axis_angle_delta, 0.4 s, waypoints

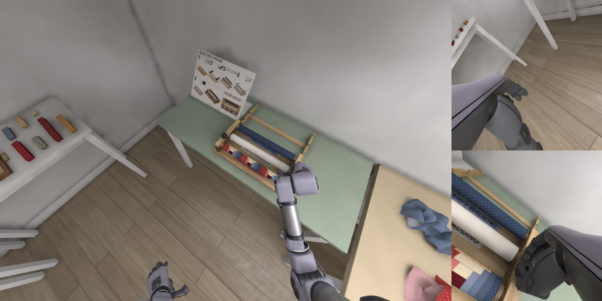R 409 -357 907, 1 -1 -100, 71 -70 1, 26, tips 14 25 124, 22 66 125, 5 66 125, -12 43 55, -28 41 50. L 85 266 753, -25 6 -97, -87 -45 20, 96, tips 15 12 123, 26 -105 124, 5 -106 125, -16 -106 122, -40 -102 103. Base. Camera 224 -10 1597, 47 -7 -88, -16 -99 0

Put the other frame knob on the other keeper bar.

right position: 0.0 -0.1 0.0; rotation: -0.94 0.26 -0.23 0.4; gripper: 2.9; thumb: 0.0 -0.2 0.0; index: 0.0 0.2 0.0; middle: 0.0 0.2 0.0; ring: 0.0 0.0 0.0; little: 0.0 0.0 0.0
left position: 0.0 -0.1 0.0; rotation: -0.91 0.42 0.08 0.1
base: 0.0 0.0 0.0
